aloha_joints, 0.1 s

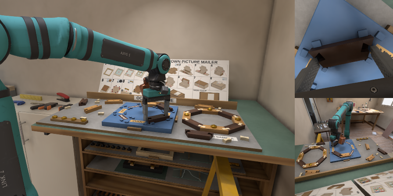R joints 19 -7 109 1 77 -76, 555 -165 54, 0 1 -100, -84 55 1, 96. Base. Camera -138 -461 338, 87 42 -26, 44 -90 1
[0.327, -0.117, 1.910, 0.011, 1.351, -1.320, 0.88, 0.000, 0.000, 0.000]

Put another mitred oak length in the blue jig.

[0.327, -0.116, 1.901, 0.011, 1.360, -1.319, 0.93, 0.000, 0.000, 0.000]
